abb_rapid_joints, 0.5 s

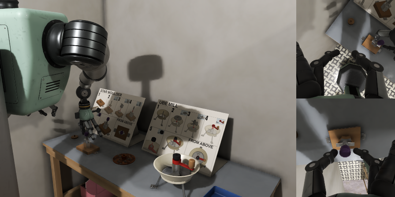R joints 69 -21 -89 24 -75 -16 -113, 561 110 99, 1 0 -100, -41 -91 0, 37, tips 0 -29 145, 23 102 129, 0 26 147, -23 99 132. L joints -9 -1 8 134 -18 -95 109, 473 272 224, 50 9 -86, 17 -98 0, 28, tips 0 24 145, 23 -103 129, 0 -22 147, -23 -102 129. Torso joints 881. Base. Camera -503 -610 621, 92 31 -25, 32 -95 0
T_ROB_R: MoveAbsJ [69.3,-20.7,-88.9,24.4,-75.0,-15.7,-113.2], vmax, fine, tool0;
T_ROB_R: g_MoveTo 37.3;
T_ROB_R: Set_thumb [0.0,-28.7,144.8];
T_ROB_R: Set_index [23.0,102.1,129.5];
T_ROB_R: Set_middle [0.0,26.3,146.6];
T_ROB_R: Set_ring [-23.0,99.4,132.0];
T_ROB_L: MoveAbsJ [-9.4,-1.5,7.7,134.4,-17.8,-94.5,109.4], vmax, fine, tool0;
T_ROB_L: g_MoveTo 27.6;
T_ROB_L: Set_thumb [0.0,23.5,145.2];
T_ROB_L: Set_index [23.0,-102.7,129.1];
T_ROB_L: Set_middle [0.0,-21.7,146.5];
T_ROB_L: Set_ring [-23.0,-102.4,129.5];
Set_torso [881.1];
Set_base [0.0,0.0,0.0];

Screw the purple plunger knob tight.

T_ROB_R: MoveAbsJ [69.5,-21.3,-89.5,23.3,-74.9,-15.0,-115.9], vmax, fine, tool0;
T_ROB_R: g_MoveTo 37.9;
T_ROB_R: Set_index [23.0,102.4,129.2];
T_ROB_R: Set_middle [0.0,26.5,146.6];
T_ROB_R: Set_ring [-23.0,103.8,127.7];
T_ROB_L: MoveAbsJ [-9.4,-1.5,7.7,134.4,-17.8,-94.5,109.3], vmax, fine, tool0;
T_ROB_L: Set_thumb [0.0,23.2,145.1];
T_ROB_L: Set_index [23.0,-102.8,129.4];
T_ROB_L: Set_middle [0.0,-21.8,146.5];
T_ROB_L: Set_ring [-23.0,-101.7,129.6];
Set_base [0.1,0.1,0.0];
